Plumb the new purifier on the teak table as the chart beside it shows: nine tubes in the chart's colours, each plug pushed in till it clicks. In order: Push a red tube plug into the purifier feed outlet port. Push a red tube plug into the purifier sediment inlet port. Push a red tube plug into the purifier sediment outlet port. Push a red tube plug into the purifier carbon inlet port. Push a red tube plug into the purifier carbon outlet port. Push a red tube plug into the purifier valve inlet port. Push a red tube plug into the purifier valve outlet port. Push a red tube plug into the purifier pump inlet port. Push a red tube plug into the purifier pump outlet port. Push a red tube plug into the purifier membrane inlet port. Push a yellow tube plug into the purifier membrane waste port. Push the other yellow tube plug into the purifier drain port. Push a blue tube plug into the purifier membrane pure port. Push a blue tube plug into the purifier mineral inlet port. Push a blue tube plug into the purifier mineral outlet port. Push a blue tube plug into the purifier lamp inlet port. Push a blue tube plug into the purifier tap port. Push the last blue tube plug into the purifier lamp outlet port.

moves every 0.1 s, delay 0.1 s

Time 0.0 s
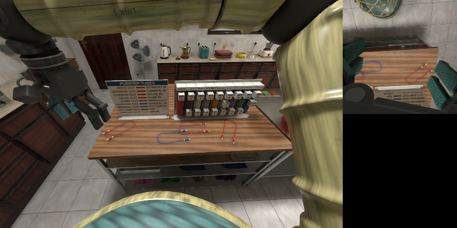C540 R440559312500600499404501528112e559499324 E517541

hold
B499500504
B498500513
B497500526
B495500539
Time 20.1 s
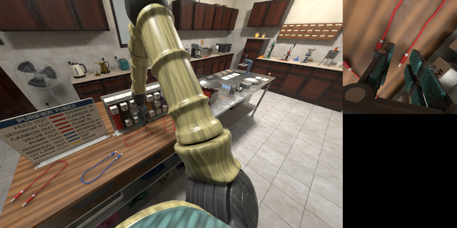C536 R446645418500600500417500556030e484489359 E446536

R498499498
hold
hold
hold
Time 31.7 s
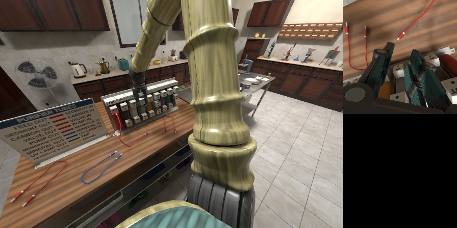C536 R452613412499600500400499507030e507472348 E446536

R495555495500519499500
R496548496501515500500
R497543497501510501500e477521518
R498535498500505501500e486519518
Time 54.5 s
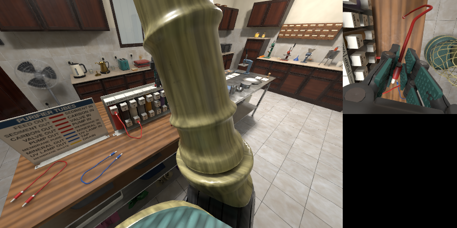C536 R479568423500600501529501404013e486463312 E446536

R481482492500530500500e465510482
R481482493500530500500e466511484
R480483493499530500500e471510485
R480483492499530500500e477509487
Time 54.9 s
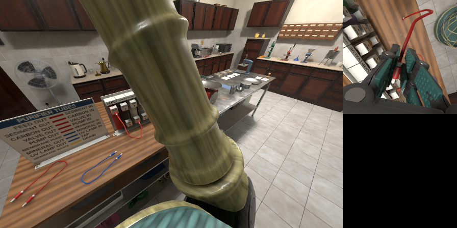C536 R470560420500600500482500402013e472467304 E446536

R481482492500530500500
R482484492500531500500
R481490493500530500500e481509490
R481509495500527500500e492504497
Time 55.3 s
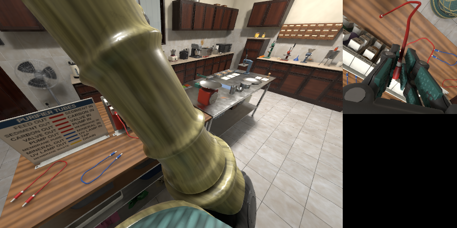C536 R462554416500600501440501420013e462471298 E446536

R484531497500524501500e502500505
R490549500500515501500e503501513
R494559501500506500500
R494564501
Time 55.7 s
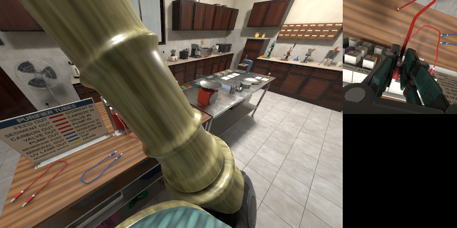C536 R456573416500600500422500437013e461473302 E446536

R491564500e486515521
R484559495e482517516
R477553491e480518511
R475545492e481518509
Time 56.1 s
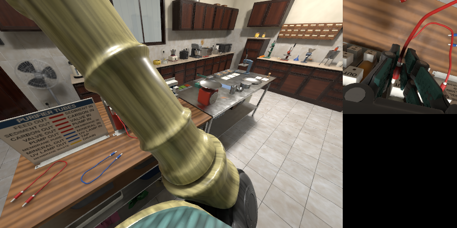C536 R450600414500600500422500437013e453480310 E446536

R478537497e485517511
R485525504e490513513
R491514509e494510513
R495506507
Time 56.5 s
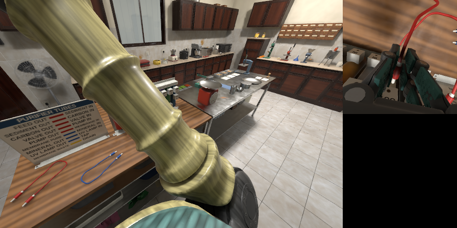C536 R443612415500600500422501437013e448487315 E446536

hold
hold
hold
hold
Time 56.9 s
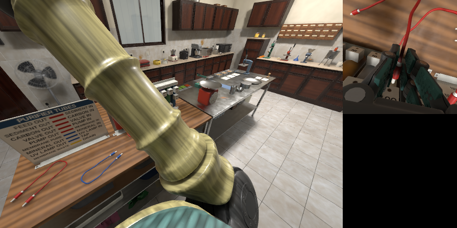C536 R442612416500600501422501437013e448487315 E446536

hold
hold
hold
hold
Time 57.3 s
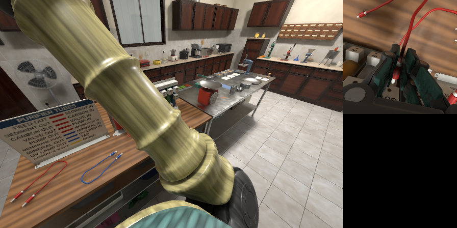C536 R442612416500600501422501437013e448487315 E446536

hold
hold
hold
R498499503
R496499507
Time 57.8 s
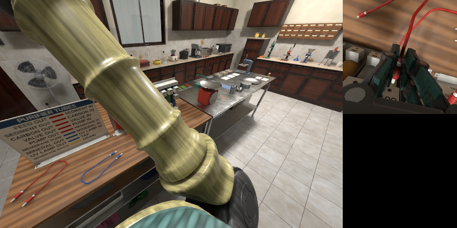C536 R442612416500600501422501437013e448487316 E446536

R495499507
R496499505
R497500504
R497500504
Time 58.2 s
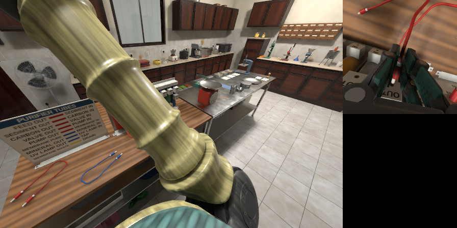C536 R440612419500600501422501437013e447488318 E446536

R495500505
R494499506
R493499508
R491499511
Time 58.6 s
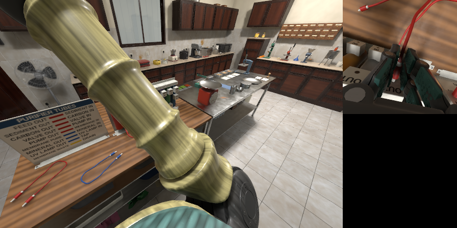C536 R438612422501600500422501437013e446490320 E446536

R493499508
hold
R498500502501500501500
R499499500e499500498
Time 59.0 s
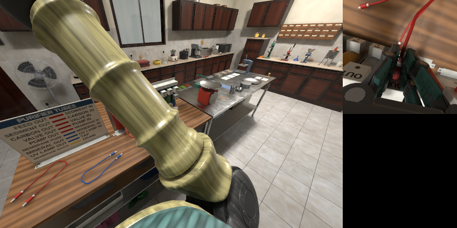C536 R436612423501600500422500437013e446491321 E446536

R500499500
hold
hold
R499499500500500500517
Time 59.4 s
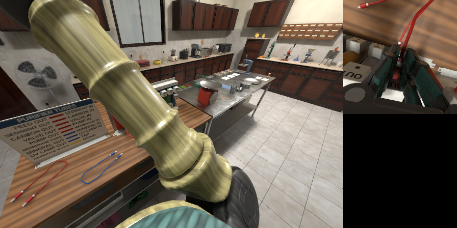C536 R437612423500600500422500437013e446491320 E446536

hold
hold
hold
R502492498
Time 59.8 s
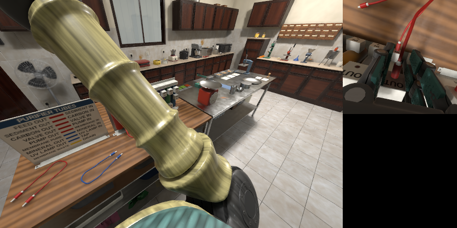C536 R437612423500600500422500437030e446491320 E446536

R504479495
R513471496500503500500
R527472502500507500500e511488494
R543482510500513500500e512492505
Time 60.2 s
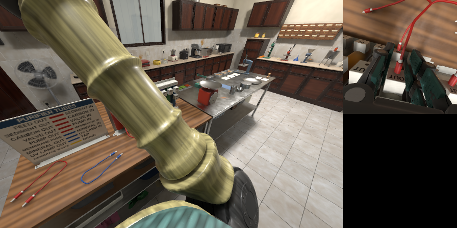C536 R443602423500600500419500441030e450486317 E446536

R556493519500518500500e514496516
R560505521500522500500e511502525
R558517519500526500500e507509530
R542533512500527500500e498517529
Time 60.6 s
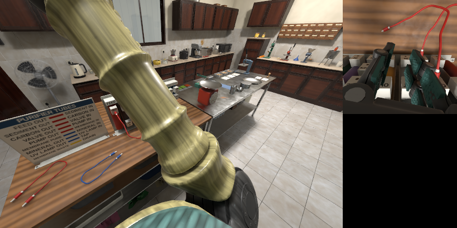C536 R468603431499600500404499471030e455486327 E446536

R517550503500524500500e486525524
R500557497500520499500e480529519
R494553495501514499500e482527516
R496544496501508499500e488522514
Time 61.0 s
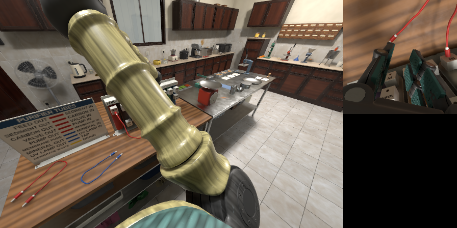C536 R472626431500600500400500501030e449497336 E446536

R499535497500504500500e494516514
R499523499
R499509500
R499501499501500500500
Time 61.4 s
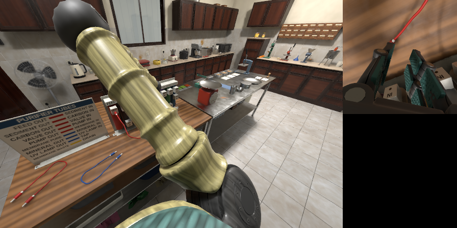C536 R472637431500600499400500505030e447503340 E446536

hold
hold
hold
R503506498500506500500
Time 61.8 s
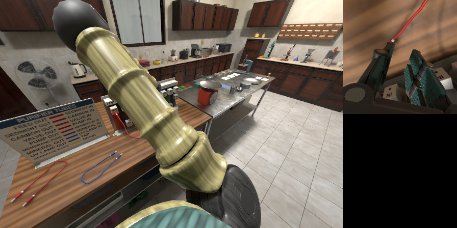C536 R471637431500600500400500505030e447502340 E446536

R507512495500512500500
R510517494500516500500
R510518494500518500500
R509516495500515500500e494512505
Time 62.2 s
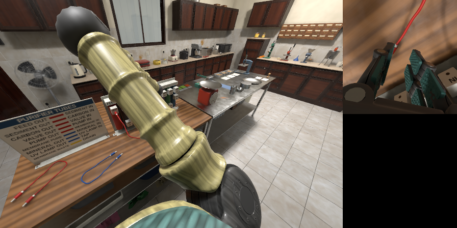C536 R475644429500600500404500528030e445506343 E446536

R507511496500511500500e494510503
R503505497500506500500
R501501498500502500500
hold
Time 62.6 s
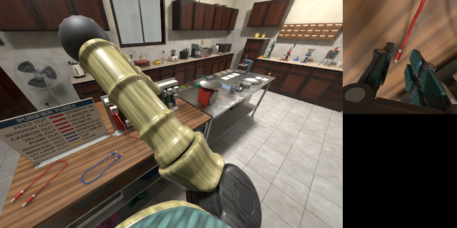C536 R477647428500600500407500538030e443509344 E446536

hold
R500508500500497500506
R500517499500494500500
R499525499500491500500
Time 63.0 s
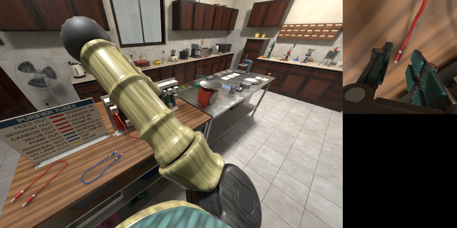C536 R477650428500600500406500534036e444510346 E446536

R499528500500490500500
R499526500500492500500e502512514
R500523500500495500500
R500519499501497500500
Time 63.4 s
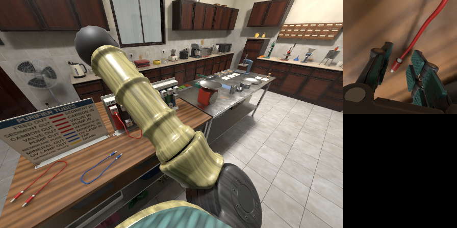C536 R477662428500600499403500522036e446515353 E446536

R500514499
R500507499
hold
hold
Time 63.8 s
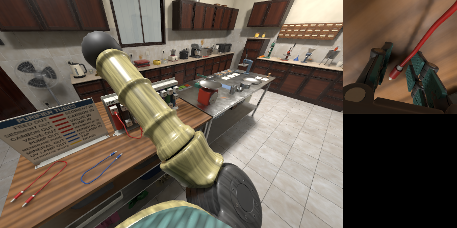C536 R477666427500600500402500521036e446517355 E446536

hold
R500500500500500500464
hold
hold
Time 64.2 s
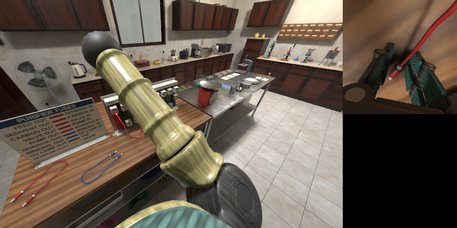C536 R477666427500600500402500521013e446517355 E446536

hold
hold
hold
hold
